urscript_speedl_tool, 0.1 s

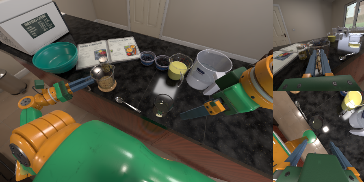R 166 261 105, -13 98 16, 91 5 42, 80. L -210 369 291, 83 5 56, 56 -1 -83, 13. Camera 458, 0 85 53, 100 0 0

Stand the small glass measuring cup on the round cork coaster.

speedl(in_tool([0.000, 0.000, 0.000, 0.00, 0.00, 0.00]), a=5) # right
rq_move(0) # right
speedl(in_tool([-0.022, -0.006, -0.006, 0.01, 0.06, 0.08]), a=5) # left
rq_move(254) # left
